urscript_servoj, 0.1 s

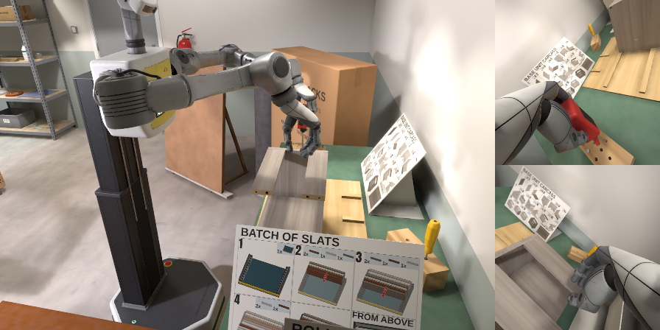R joints 80 76 -69 114 81 -69 49, 652 -289 1108, -17 0 -99, 97 17 -17, 20, tips 16 33 134, 25 69 135, 6 68 135, -11 69 132. L joints 38 81 -42 108 87 -49 -2, 625 416 960, -2 -2 -100, -82 57 1, 35, tips 14 -25 134, 20 -77 135, 6 -76 136, -12 -64 130. Torso joints 859. Base. Camera 717 -1175 1509, -20 87 -45, 98 21 -3
servoj([1.3970, 1.3315, -1.2072, 1.9847, 1.4145, -1.2061, 0.8623]) # right
rq_move(207) # right
set_thumb([0.016, 0.033, 0.134]) # right
set_index([0.025, 0.069, 0.135]) # right
set_middle([0.006, 0.068, 0.135]) # right
set_ring([-0.011, 0.069, 0.132]) # right
servoj([0.6636, 1.4152, -0.7351, 1.8798, 1.5136, -0.8491, -0.0273]) # left
rq_move(168) # left
set_thumb([0.014, -0.025, 0.134]) # left
set_index([0.020, -0.077, 0.135]) # left
set_middle([0.006, -0.076, 0.136]) # left
set_ring([-0.012, -0.064, 0.130]) # left
set_torso([0.859])
set_base([0.000, 0.000, 0.0000])

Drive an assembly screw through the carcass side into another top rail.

set_thumb([0.015, 0.033, 0.134]) # right
servoj([0.6693, 1.4221, -0.7295, 1.8850, 1.5209, -0.8560, -0.0250]) # left
rq_move(206) # left
set_thumb([0.016, -0.075, 0.110]) # left
set_index([0.021, -0.043, 0.122]) # left
set_middle([0.006, -0.056, 0.128]) # left
set_ring([-0.012, -0.068, 0.131]) # left
set_base([0.000, 0.000, 0.0005])
